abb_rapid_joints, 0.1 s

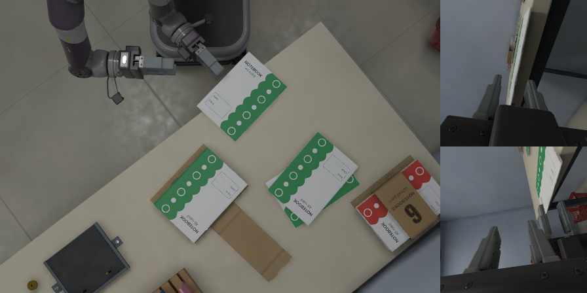R joints 13 52 24 87 -98 -93 -73, 467 -54 97, 7 100 0, 0 0 -100, 43. L joints -50 69 17 92 91 -90 -93, 457 66 6, 75 66 1, 0 2 -100, 38. Torso joints 667. Base. Camera 812 63 1362, -11 0 -99, 2 100 0
T_ROB_R: MoveAbsJ [12.5,51.6,23.8,87.3,-98.3,-92.6,-72.9], vmax, fine, tool0;
T_ROB_R: g_MoveTo 42.9;
T_ROB_L: MoveAbsJ [-49.6,68.8,17.2,92.1,90.8,-90.5,-92.7], vmax, fine, tool0;
T_ROB_L: g_MoveTo 37.9;
Set_torso [667.1];
Set_base [0.0,0.0,0.0];

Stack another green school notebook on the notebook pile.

T_ROB_L: MoveAbsJ [-46.6,70.5,15.2,88.4,91.6,-90.6,-96.7], vmax, fine, tool0;
Set_base [0.1,-0.1,0.0];
